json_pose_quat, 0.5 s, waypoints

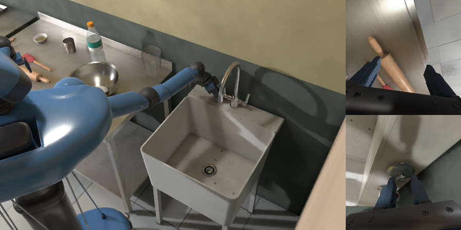R 277 -938 325, -14 -49 -86, 96 -27 -1, 33. L 739 9 464, 19 -6 -98, -3 100 -6, 94. Camera -936 -238 1658, 64 -23 -73, -38 -92 -4
{"right": {"position": [0.277, -0.938, 0.325], "rotation": [0.159, 0.767, 0.584, -0.215], "gripper": 0.033}, "left": {"position": [0.739, 0.009, 0.464], "rotation": [0.094, -0.016, 0.995, -0.031], "gripper": 0.094}}

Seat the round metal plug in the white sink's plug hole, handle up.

{"right": {"position": [0.275, -0.942, 0.320], "rotation": [0.163, 0.772, 0.574, -0.220]}, "left": {"position": [0.739, 0.009, 0.465], "rotation": [0.090, -0.012, 0.995, -0.030]}}
